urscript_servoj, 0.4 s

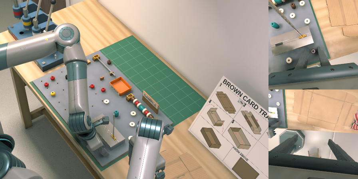R joints 112 73 -88 116 -74 108 -135, 464 -440 272, 0 0 -100, 0 -100 0, 128. L joints 98 -6 -112 111 -112 75 118, 486 -136 31, 37 -3 -93, -9 -100 0, 35. Torso joints 672. Base. Camera -8 -986 1480, 40 54 -74, 84 -54 5
servoj([1.9470, 1.2801, -1.5324, 2.0240, -1.2920, 1.8781, -2.3523]) # right
rq_move(0) # right
servoj([1.7077, -0.1014, -1.9555, 1.9458, -1.9602, 1.3105, 2.0623]) # left
rq_move(184) # left
set_torso([0.672])
set_base([0.000, 0.000, 0.0000])

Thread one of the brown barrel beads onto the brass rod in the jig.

servoj([1.7063, -0.1028, -1.9561, 1.9445, -1.9609, 1.3106, 2.0621]) # left
rq_move(254) # left
set_base([0.000, 0.000, -0.0002])
